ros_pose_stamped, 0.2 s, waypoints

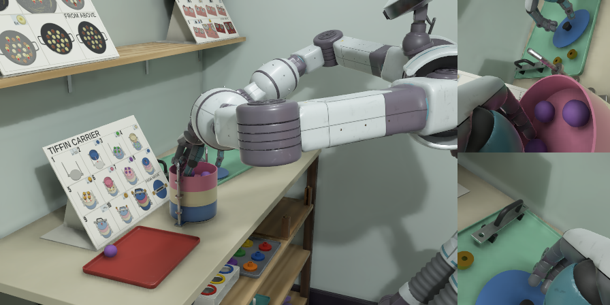R 773 -284 58, 0 1 -100, 99 -17 0, 51, tips 21 22 153, 30 93 155, 6 93 155. L 752 88 129, 28 19 -94, -56 83 0, 22, tips 21 -28 153, 22 -88 155, 9 -54 92. Base. Camera 280 1416 635, 23 -93 -29, -97 -24 1
right_pose: {position: {x: 0.7734, y: -0.2841, z: 0.0576}, orientation: {x: -0.764, y: -0.645, z: -0.001, w: 0.004}}
right_gripper: {position: 0.0505}
right_thumb: {thumb_x: 0.0215, thumb_y: 0.0224, thumb_z: 0.1531}
right_index: {index_x: 0.0299, index_y: 0.0932, index_z: 0.1547}
right_middle: {middle_x: 0.0058, middle_y: 0.0934, middle_z: 0.1545}
left_pose: {position: {x: 0.7525, y: 0.0880, z: 0.1286}, orientation: {x: -0.288, y: 0.942, z: 0.052, w: 0.164}}
left_gripper: {position: 0.0222}
left_thumb: {thumb_x: 0.0211, thumb_y: -0.0285, thumb_z: 0.1531}
left_index: {index_x: 0.0220, index_y: -0.0883, index_z: 0.1552}
left_middle: {middle_x: 0.0090, middle_y: -0.0538, middle_z: 0.0918}
base: {forward: 0.0000, left: 0.0000, turn_left: 0.000}

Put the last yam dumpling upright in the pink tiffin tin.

right_gripper: {position: 0.0503}
right_thumb: {thumb_x: 0.0214, thumb_y: 0.0227, thumb_z: 0.1531}
right_index: {index_x: 0.0298, index_y: 0.0930, index_z: 0.1550}
right_middle: {middle_x: 0.0058, middle_y: 0.0931, middle_z: 0.1552}
left_pose: {position: {x: 0.7525, y: 0.0879, z: 0.1516}, orientation: {x: -0.293, y: 0.940, z: 0.048, w: 0.165}}
left_gripper: {position: 0.0232}
left_thumb: {thumb_x: 0.0211, thumb_y: -0.0275, thumb_z: 0.1532}
left_index: {index_x: 0.0216, index_y: -0.0874, index_z: 0.1551}
left_middle: {middle_x: 0.0080, middle_y: -0.0546, middle_z: 0.0925}
base: {forward: -0.0002, left: 0.0000, turn_left: 0.000}
